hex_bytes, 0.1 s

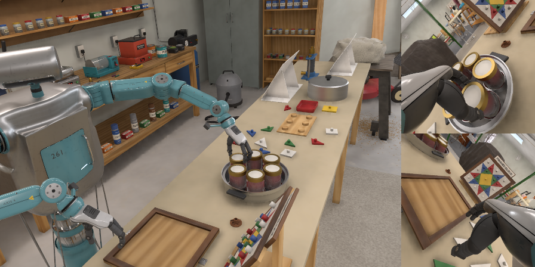R -338 685 715, 0 100 0, 99 0 -16, 79, tips 15 0 124, 24 94 125, 7 94 125. L 104 704 1187, 0 100 0, -72 0 70, 65, tips 16 -5 125, 24 -86 126, 5 -86 125. Base. Camera 818, -4 44 90, 100 8 0

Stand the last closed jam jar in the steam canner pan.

8008008008008008002DF8008008008008008008008008007F680580D8008008007A3800800800800800800800800800800800800
